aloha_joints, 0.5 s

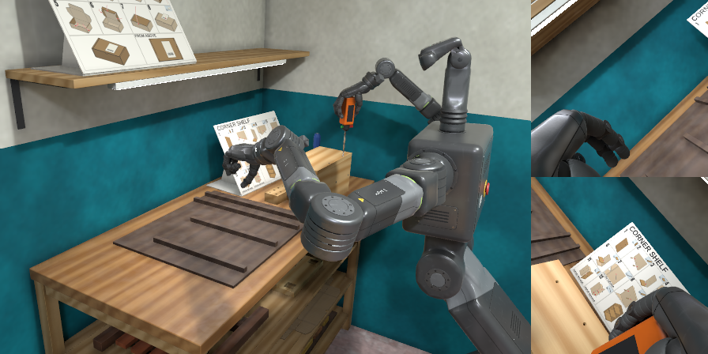R joints 76 78 -35 102 91 -85 1, 447 -413 332, 10 0 -100, 93 35 9, 32, tips -7 22 121, 21 64 124, 7 74 126, -12 69 122, -28 68 109. L joints 86 77 -68 126 58 -52 44, 495 271 272, 41 -11 -91, -88 23 -42, 38, tips 15 -20 124, 24 -73 125, 6 -73 125, -10 -40 66, -21 -39 60. Torso joints 263. Base. Camera -141 1244 689, 46 -82 -34, -86 -50 3
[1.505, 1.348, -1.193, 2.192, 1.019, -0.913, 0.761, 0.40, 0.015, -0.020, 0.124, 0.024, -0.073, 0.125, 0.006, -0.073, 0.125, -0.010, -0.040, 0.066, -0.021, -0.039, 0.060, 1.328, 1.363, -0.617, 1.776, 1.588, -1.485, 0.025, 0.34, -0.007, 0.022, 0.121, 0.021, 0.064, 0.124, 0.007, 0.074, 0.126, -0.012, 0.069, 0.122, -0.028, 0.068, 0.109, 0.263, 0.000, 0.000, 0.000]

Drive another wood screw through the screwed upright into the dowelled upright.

[1.507, 1.346, -1.192, 2.191, 1.020, -0.915, 0.761, 0.40, 0.015, -0.020, 0.124, 0.024, -0.074, 0.125, 0.006, -0.074, 0.125, -0.010, -0.040, 0.067, -0.021, -0.039, 0.060, 1.313, 1.368, -0.624, 1.777, 1.589, -1.474, 0.026, 0.18, 0.003, 0.047, 0.115, 0.020, 0.056, 0.122, 0.006, 0.065, 0.123, -0.011, 0.064, 0.121, -0.028, 0.068, 0.109, 0.263, 0.000, 0.000, 0.000]
